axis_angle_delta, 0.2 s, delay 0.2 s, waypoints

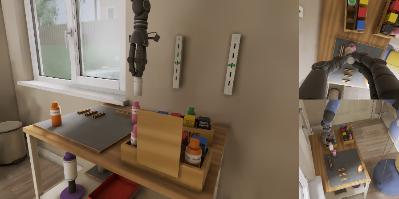R 795 -116 245, -5 -1 -100, -98 -19 5, 10, tips 0 -16 177, 15 16 178, -15 18 178. Base. Camera 177 -525 300, 85 48 -24, 50 -87 4

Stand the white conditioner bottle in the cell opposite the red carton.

position: 1.8 -9.9 0.0; rotation: 0.32 -0.81 0.49 1.0; gripper: 0.0; thumb: 0.0 0.9 -0.4; index: 0.0 -0.7 -0.3; middle: 0.0 -0.9 -0.3
base: 0.0 0.0 0.0
